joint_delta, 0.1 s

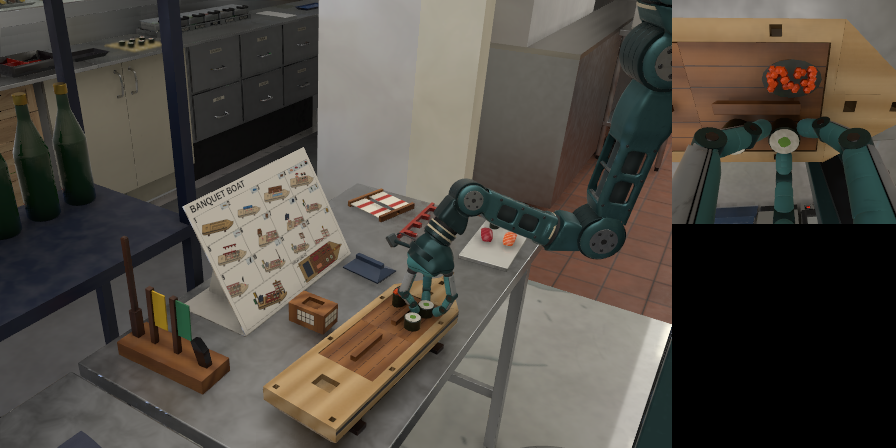R joints -31 0 111 16 -75 157, 372 207 92, 0 -1 -100, -57 -82 1, 33, tips 0 -24 152, 22 12 153, -21 12 153. Torso joints 766. Base. Camera -26 1218 831, 46 -76 -46, -85 -53 2

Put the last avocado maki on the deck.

R500500500500500500484t500502500i498498500m505497499 B500500500
